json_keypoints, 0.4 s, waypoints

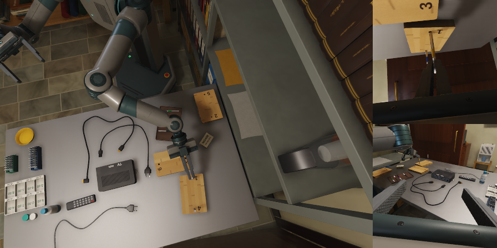R 571 -35 269, 25 94 -23, 95 -28 -13, 128. L 608 822 109, 57 65 -50, -75 66 0, 7. Base. Camera 652 823 1053, -25 -14 -96, -49 87 0
{"right": {"points": [541.1, -147.6, 297.0, 500.3, -13.9, 278.8, 640.9, -55.5, 259.0]}, "left": {"points": [539.3, 744.1, 168.9, 597.7, 831.1, 108.9, 617.7, 813.5, 108.8]}, "base": [0.0, 0.0, 0.000]}

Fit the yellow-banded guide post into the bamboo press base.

{"right": {"points": [540.8, -148.0, 297.1, 499.9, -14.3, 279.0, 640.6, -55.9, 259.3]}, "left": {"points": [538.8, 742.6, 165.3, 599.7, 827.3, 105.3, 614.7, 814.1, 105.3]}}
